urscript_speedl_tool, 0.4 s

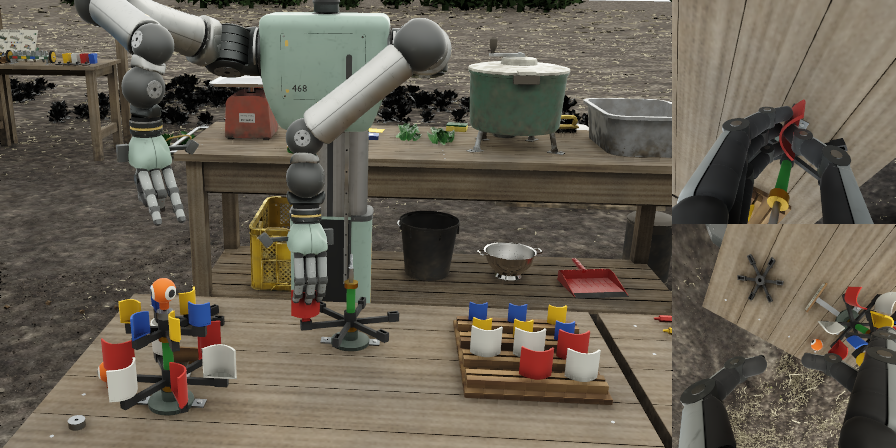R -351 419 1351, -1 100 1, 52 1 -85, 36, tips 0 -27 129, 23 99 133, 0 26 131, -23 102 129. L -53 593 1343, 2 98 -21, -25 20 95, 0, tips 0 8 145, 23 0 144, 0 -8 147, -23 0 145. Base. Camera 1550, 0 31 95, 100 -1 0

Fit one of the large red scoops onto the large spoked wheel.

speedl(in_tool([0.000, 0.000, 0.000, 0.00, 0.00, 0.00]), a=5) # right
rq_move(183) # right
set_thumb([0.000, 0.000, 0.000]) # right
set_index([0.000, 0.000, 0.000]) # right
set_middle([0.000, 0.000, 0.000]) # right
set_ring([0.000, 0.000, 0.000]) # right
speedl(in_tool([0.000, 0.004, 0.017, 0.00, 0.00, 0.00]), a=5) # left
rq_move(255) # left
set_thumb([0.000, 0.000, 0.000]) # left
set_index([0.000, -0.001, 0.004]) # left
set_middle([0.000, 0.000, 0.000]) # left
set_ring([0.000, 0.003, 0.000]) # left
set_base([0.000, 0.000, 0.000])
